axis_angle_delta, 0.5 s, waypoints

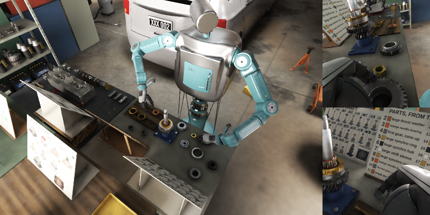R 402 -200 131, -6 52 -85, 99 11 0, 32, tips 15 14 124, 15 79 125, 6 43 74. L 352 216 24, -40 -22 -89, -48 88 0, 81, tips 15 0 125, 24 -97 127, 6 -95 125. Base. Camera 1075 396 1105, -54 -40 -74, -56 83 -4

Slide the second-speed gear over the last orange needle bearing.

right position: 0.0 0.0 0.0; gripper: 3.2; thumb: 0.0 0.0 0.0; index: 0.0 0.0 0.0; middle: 0.0 0.1 0.0
left position: 5.8 -7.5 18.1; rotation: 0.00 -0.01 1.00 13.9; gripper: 6.6; thumb: 0.2 -4.1 -0.4; index: -0.1 1.7 0.2; middle: 0.0 2.4 -0.3
base: 0.0 0.0 0.0
